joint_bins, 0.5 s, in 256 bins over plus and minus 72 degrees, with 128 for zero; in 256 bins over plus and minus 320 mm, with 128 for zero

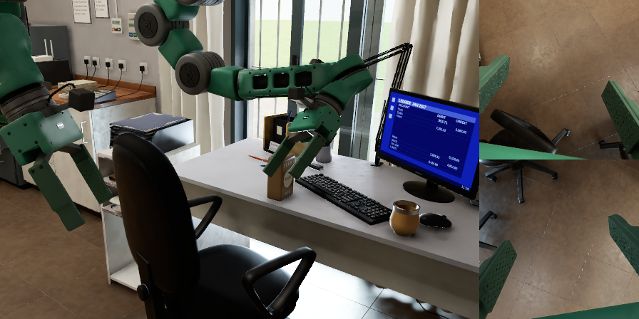R joints 23 -54 31 141 160 121 -98, 280 -257 1072, 43 22 -87, 63 -77 12, 104. L joints 9 -49 84 64 103 -142 114, 342 118 1038, -13 -73 -67, -85 43 -31, 104. Torso joints 416. Camera 803 -540 1332, -62 71 -32, 75 66 1

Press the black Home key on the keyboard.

128 128 128 128 128 128 128 255 128 128 128 128 128 128 128 255 128
